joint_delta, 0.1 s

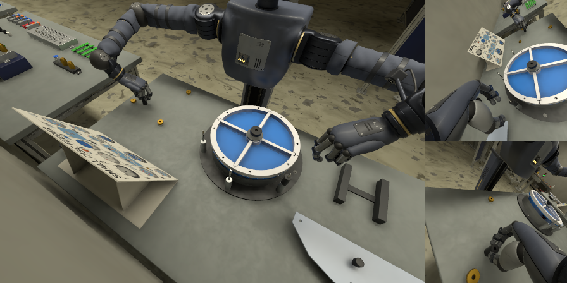R joints 73 81 -83 97 122 -92 -107, 370 -403 42, -1 -1 -100, -50 86 0, 13, tips 16 34 124, 24 62 125, 6 63 125, -10 41 57, -21 40 52. L joints 103 83 -81 105 119 -80 -33, 441 350 243, 1 0 -100, -50 87 0, 29, tips 15 -25 124, 23 -69 126, 6 -68 125, -10 -40 66, -21 -39 59. Torso joints 605. Base. Camera 815 230 641, -52 -30 -80, -51 86 1

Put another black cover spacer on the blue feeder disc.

R520512523513514474536487t501518494i499490497m499491497r500500500l500500500 L500501500500500500500501t500500500i500500500m500500500r500500499l500500500 B500500500
